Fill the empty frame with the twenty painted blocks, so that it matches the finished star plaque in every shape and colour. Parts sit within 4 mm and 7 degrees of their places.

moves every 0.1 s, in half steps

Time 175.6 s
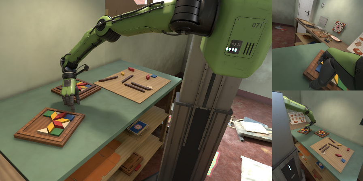C529 R437633435521598493501493400042t515505624i515580625m506543574r490540566e474541447

R569496622490494506500t500512500i500488500
R573498621492494508500t500512500i500495500
R576498618493496511500t500511500i500496500
R577498616499498512500t500510500
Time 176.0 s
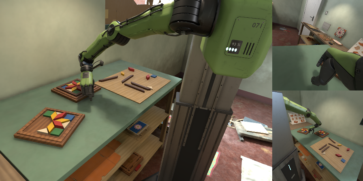C529 R451633459516598488505487401023t515519624i515570625m507543574r490540566e485546457

R576498611503500513500t501500500i500495500
R566500594505498512500t500503499i501492498m500500497r500500498
R554502570506498510500t500499500i500499500m499500500r500500501
R531502539505498505500t500506499i500498499m499500500r500500499
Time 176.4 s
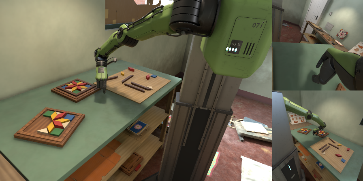C529 R465633479507599490507489401015t515523624i516563624m506543572r490540565e495549464

Rt500502501i500504501m500500502r500500501
Rt500501500i500500501
Rt500504499i500496499m500500498r500501498
Rt500501500i500502500m500501500r500500501
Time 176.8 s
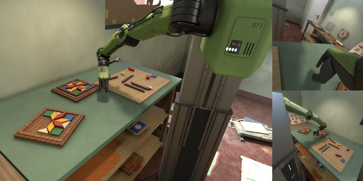C529 R466633481507599491508490401013t515526624i516565625m506543574r490540565e495549465

Rm500500501r500500501
B500500497
B500500487
Ri499500500 B500500471
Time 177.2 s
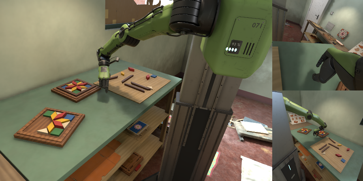C529 R467633482507599491507490401014t515526624i516568625m506543574r490540566e496548466

R501500502 B500500455
R503500505500502500500 B500500443
B500500434
B500500426
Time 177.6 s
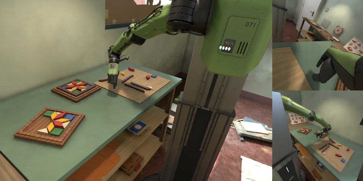C529 R479633499505599490491491401014t515526624i515568625m506543574r490540566e506549479

R502500500 B500500422
B500500422
B500500426
B500500433
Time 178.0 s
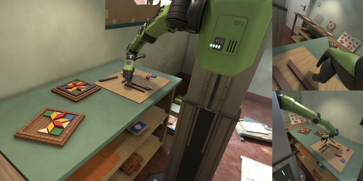C529 R502633521503599489470490405014t515526624i515568625m506543574r490540566e523549494

B500500442
B500500455
R498498498 B500500469
B500500484
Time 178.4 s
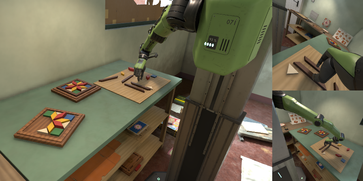C529 R518633531501599489457490410014t515526624i515568625m506543574r490540566e535549502

R495500497500498500500
hold
hold
hold
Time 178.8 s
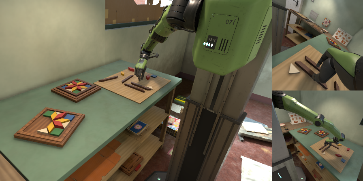C529 R518633531501599489457490410014t515526624i515568625m506543574r490540566e536549503

hold
R500498500
R500486500e500488500
R500472500e500472500
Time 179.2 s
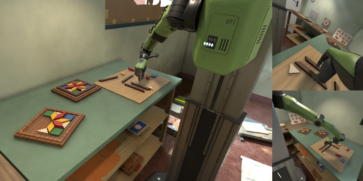C529 R518632532501599489457490410014t515526624i515568625m506543574r490540566e536548503

R499464498e500462500
R501470498e500466500
R501482498e500482500
hold
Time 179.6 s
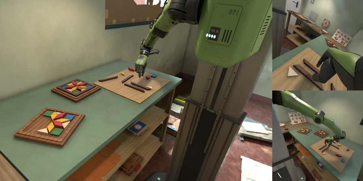C529 R518626531501599489457490410014t515526624i515568625m506543574r490540566e536542503

hold
hold
hold
R499510496502502499500
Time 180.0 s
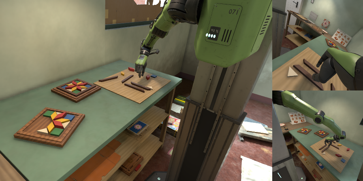C529 R518626531501599489457490410014t515526624i515568625m506543574r490540566e536542503

R496522493503504497500
R495536489503510497500
R497542490505516497500
R500548492506520498500
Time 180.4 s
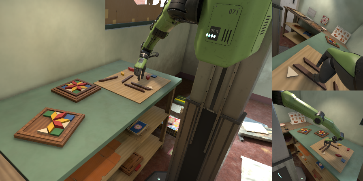C529 R518633530502600491451493413014t515526624i515568625m506543574r490540566e537543502

R503548495508518500500
R501544498509510502500
R501536496509504504500
R499526498509500504500
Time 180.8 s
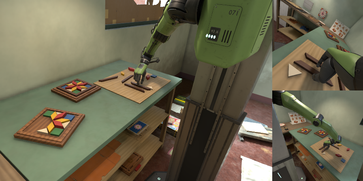C529 R518642529501600496444498417014t515526624i515568625m506543574r490540566e539548500

R499516498507500502500
R500508500
R502504499
hold
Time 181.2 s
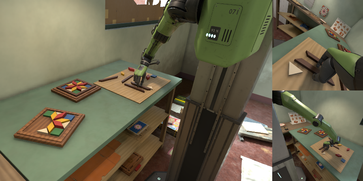C529 R518644529500600499444500417014t515526624i515568625m506543574r490540566e539548500

hold
hold
Rt500505500i500496500
hold
Ri500496500
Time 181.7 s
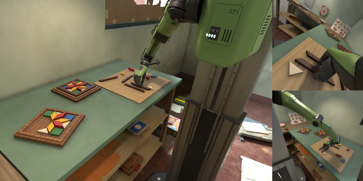C529 R518644529500600500444500417009t515530624i515565625m506543574r490540566e539548500

Rt500504500i501495500
Rt500504500
Rt500504500i501495500
Rt500502499i500497499
Rt500506498i500493498m500500497r500500498
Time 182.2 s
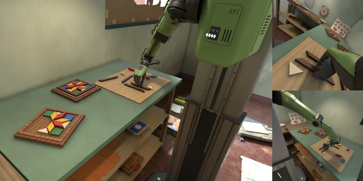C529 R518644529500600500444500417005t515532625i516562626m506543574r490540566e539548500

Rt501508497i501492497r500500497
Rt500509498i501492498m500500497
R500498500m500500497r500500497
R500492500496500501500m500500497r500500497
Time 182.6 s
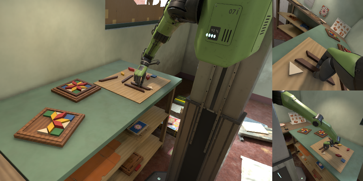C529 R518644529500600499444500417004t515533624i515561625m506543571r490540563e539548500

R501484502495500503500t501508498m500500497
R501478502490500503500m500500497r500500497
R500472500491500498500
R498468501492498494500m500500497r500501497
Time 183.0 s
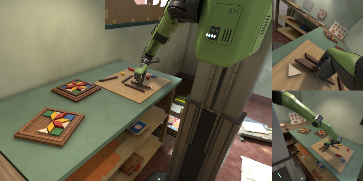C529 R518641529499600495444495418004t515533624i515561626m507544568r490540560e539549500

R481460499492494492500
R452450490490486494500m500500497r500501498
R415454477490482494500
R387468464494486493500
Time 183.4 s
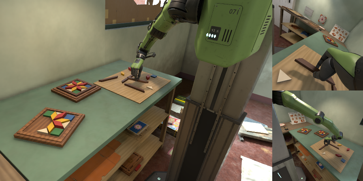C529 R509631527505599488450492414004t515533624i515561626m507544564r490541557e532542502

R369484452498492492500m500501499r499501499
R366494447504500491500
R367500445510506489500
R368502442513512488500
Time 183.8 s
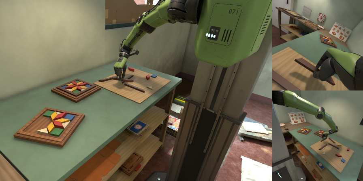C529 R482629517512599490451497413005t515533624i515561626m507545563r489542556e516536501

R368506440518520489500
R367508436521526492500
R372510433524532496500
R378510425525538500500
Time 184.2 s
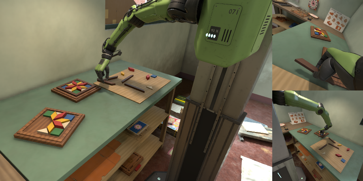C529 R459630506517598500440511421005t515533624i515561626m507545563r489542556e501529496

R389510412521542503500
R402508398517544508500
R418508387509544512500
R436504378503542518500
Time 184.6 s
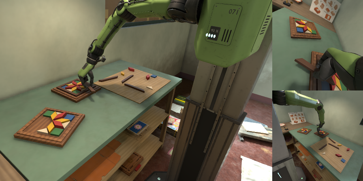C529 R438632487517598509420519444005t515533624i515561626m507545563r489542556e489522489

R455502373496538524500
R473500369489536530500
R489498366486534533500
R501496367486532531500
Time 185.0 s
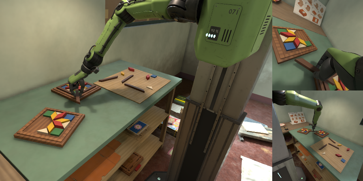C529 R429632461502600502406502467005t515533624i515561626m507545563r489542556e490526489

R509496365486532526500
R515498363489534520500
R519500362494536510500
R520500360498536499500
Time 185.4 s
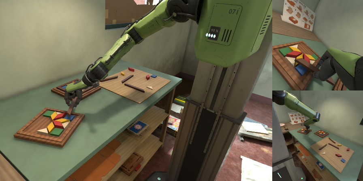C529 R431632430485599495401484494005t515533624i515561626m507545563r489542556e505554485

R519500373501534487500
R517504396504532478500
R513506432506522478500
R508506467505512486500
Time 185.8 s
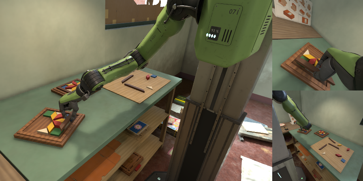C529 R435632409494600499401494514005t515533624i515561626m507545563r489542556e509577462

hold
hold
hold
hold
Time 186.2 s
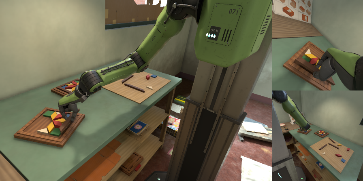C529 R436633407498600501401498517005t515533624i515561626m507545563r489542556e509578460

hold
hold
hold
R501500502
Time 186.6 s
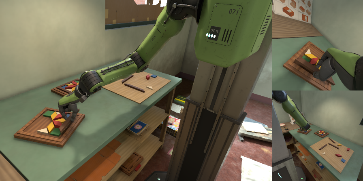C529 R436633407498600501401498517005t515533624i515561626m507545563r489542556e509578460

hold
hold
R500500500
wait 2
R500506500
R500514500499502498500
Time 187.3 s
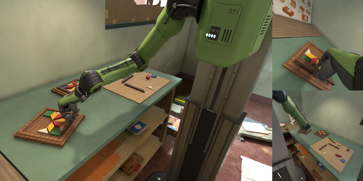C529 R436633407498600501401498517005t515533624i515561626m507545563r489542556e509578460

R501518498
R499520498499502498500
R500518500499500498500
R500516500499500498500
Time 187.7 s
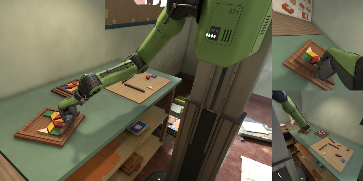C529 R436637407500600500402500518005t515533624i515561626m507545563r489542556e510579458

R500512500
R500508500
R498504501
R494502502
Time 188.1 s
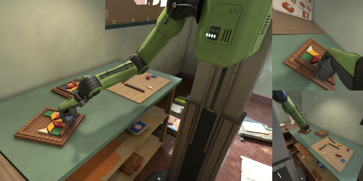C529 R435639407501600500402501517005t515533624i515561626m507545563r489542556e510580457

R490500501
R490500501501500502500
R492500502
R494500502
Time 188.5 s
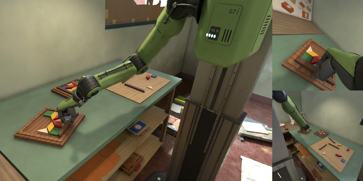C529 R434639407500600500402500517005t515533624i515561626m507545563r489542556e509580457

hold
hold
hold
R498500499
hold
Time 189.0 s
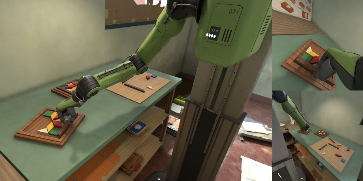C529 R433639408500600500402500518005t515533624i515561626m507545563r489542556e509580457

hold
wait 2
Rt501504499i501496499
Rt500499500i500499500
Rt500498500i500502500
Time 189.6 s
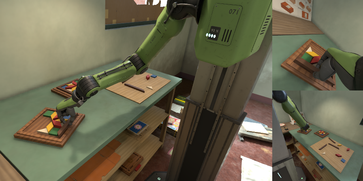C529 R433639407500600500402500518005t515532624i516561626m507545563r489542556e509580457

Rt500498500i500503500
Rt500497500i499504500
Ri499504500
hold
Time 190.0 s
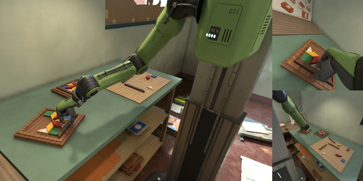C529 R433639407500600500402500517011t515529625i515564626m507545563r489542556e509580457

Ri500503500
Ri500501500
hold
R500496500
R500488500501498502500
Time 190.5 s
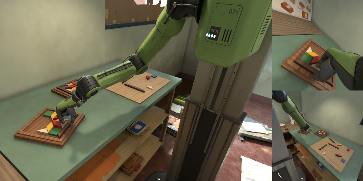C529 R433639407500600500402500517013t515528625i515567626m507545563r489542556e509580457

R500478500m500499503r500499503
R502470499503500503500m500500506r500499505
R502472499i500499500m500497505r500499506
Rm500500506r501499506
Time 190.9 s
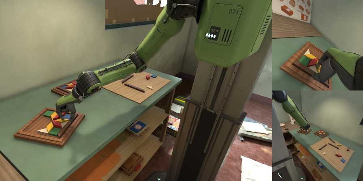C529 R433633408498600501402498517011t515528625i515566626m507543569r489541561e508578459

Rm499500505r501499505
hold
Rr500500502
Rm500500502
hold
R499498498
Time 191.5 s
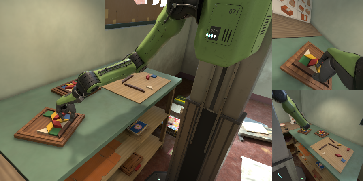C529 R433633408498600501402498517011t515528625i515566626m506543574r490540566e508578459

hold
R499500498
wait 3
Rt500496501i500506501
Rt500484502i499519502
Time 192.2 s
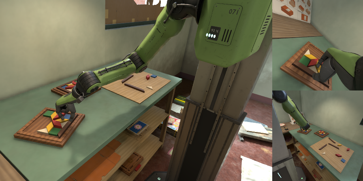C529 R433633407498600501401498517013t515527625i515567626m506543574r490540566e508578458

Rt500470500i500529500
Rt500466498i500530498
Rt500475496i501522496
Rt500487497
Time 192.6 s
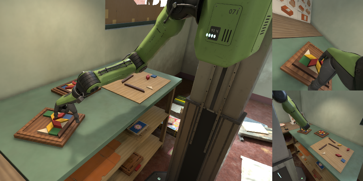C529 R433633407498600501401498517065t515493624i515602625m506543574r490540566e508578458

Ri500504499
Rt500498500
hold
R488502495t500515502i500492502
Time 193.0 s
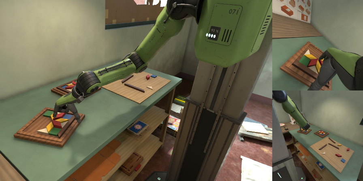C529 R433633407498600501401498517071t515488623i515605624m506543574r490540566e508578458

R463508485t500517501i500489502
R440514477500498500500t500514499i500488501
R424518473500496500500t500508493i500488494
R424518473500496500500t501510486i500489490
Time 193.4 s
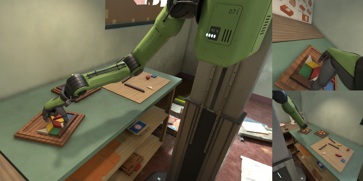C529 R420637402498600501401498515043t515507621i515587623m506543574r490540566e503580449

R430514478500496500500t501510485i501488483
R450508484500496500500t501506496i500497498
Rt499504500i500494496m500500497r500500497
Rt499500498i500500498m500501500r500499500
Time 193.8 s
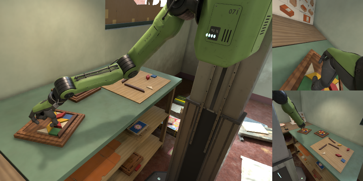C529 R412638399499600502401498513031t516515612i515580615m506543574r490541565e497578439

R501498502t499501497i500497496m500500499r500500499
Rt500503497i500498499m500500497r500501498
Rt500500497i500500496m500500501r500500501
Rt500499501i500501500 B500500498
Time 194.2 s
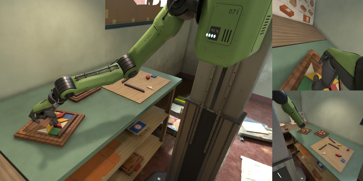C529 R412638400498600501401498513028t515517608i516577609m506543573r490540565e497578439

Rt500498499i500502498 B500500493
Rt500501499i500499500 B500500485
Rt501504498i501496498m500500497r500501498 B500500477
R501500504t500499500i500501500m500499500r500501500 B500500470
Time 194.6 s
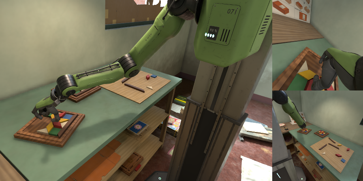C529 R412638408498600502402498518026t516518607i516576608m506544573r490540565e498578442

Rt500498500i500501499m500500501r500500501 B500500462
B500500455
B500500448
B500500443
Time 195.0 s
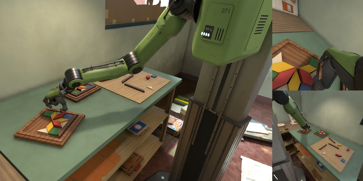C529 R413638427498600502404498529030t516516607i516577608m506544574r490540566e503578453

R501500502 B500500436
B500500431
B500500426
R501498502500502500500 B500500422
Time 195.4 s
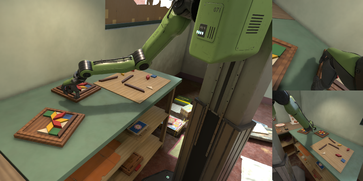C529 R421638465499600502413498549030t516516607i516577608m506544575r490540566e513578469

B500500419
B500500415
B500500413
B500500412
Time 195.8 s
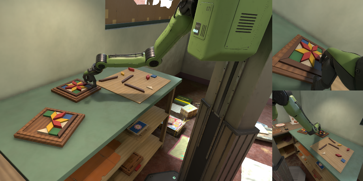C529 R440638504499600502428498569030t516516607i516577608m506544575r490540566e529578484

B500500411
B500500411
B500500411
B500500412
